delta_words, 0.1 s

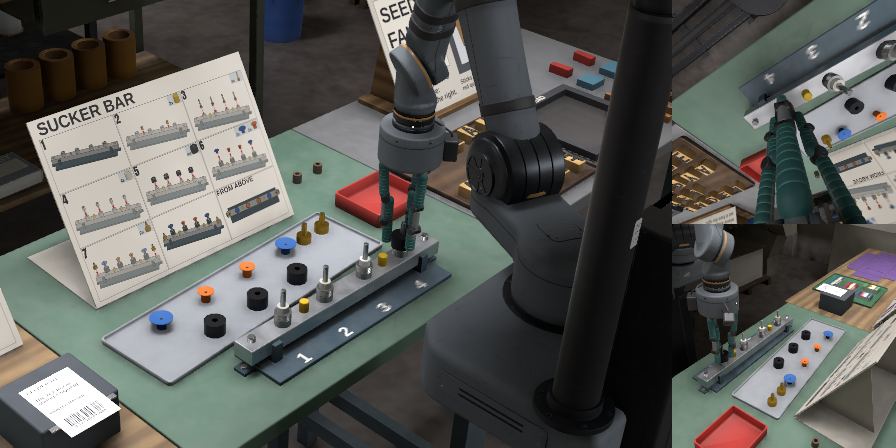R 155 962 1516, 0 100 0, -50 0 -87, 32. Camera 1046, 3 53 85, 100 -5 0

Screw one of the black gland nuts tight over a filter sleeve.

R right 0 cw 11 open 10
